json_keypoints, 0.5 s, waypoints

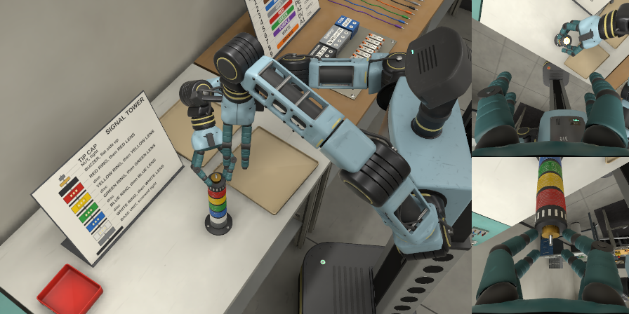R 529 41 265, -27 61 -74, -91 -41 0, 35, tips 19 -26 131, 19 26 131, -19 25 131, -19 -25 131. L 469 100 515, 0 0 -100, 0 -100 0, 112, tips 19 66 131, 19 -66 131, -19 -66 131, -19 66 131. Base. Camera 421 740 1331, 5 -58 -81, -100 -9 0
{"right": {"points": [561.4, -32.7, 353.7, 553.6, 51.9, 264.7, 503.5, 29.6, 264.7], "thumb": [18.8, -25.5, 131.0], "index": [18.6, 25.5, 130.8], "middle": [-18.6, 25.5, 131.0], "ring": [-18.6, -25.2, 130.7]}, "left": {"points": [469.2, 100.3, 635.4, 468.9, 34.4, 515.5, 468.9, 166.1, 515.4], "thumb": [18.6, 66.1, 131.0], "index": [18.6, -66.1, 131.0], "middle": [-18.6, -66.1, 131.0], "ring": [-18.6, 66.1, 131.0]}, "base": [0.0, 0.0, 0.000]}

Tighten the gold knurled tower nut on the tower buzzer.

{"right": {"points": [560.7, -32.9, 354.2, 544.5, 47.9, 265.1, 511.4, 33.2, 265.1], "thumb": [18.8, -13.5, 131.0], "index": [18.6, 14.5, 130.8], "middle": [-18.6, 13.5, 131.0], "ring": [-18.6, -14.2, 130.7]}, "left": {"points": [469.2, 100.3, 635.4, 468.9, 34.3, 515.5, 468.8, 166.0, 515.4]}, "base": [0.0, -0.1, 0.000]}
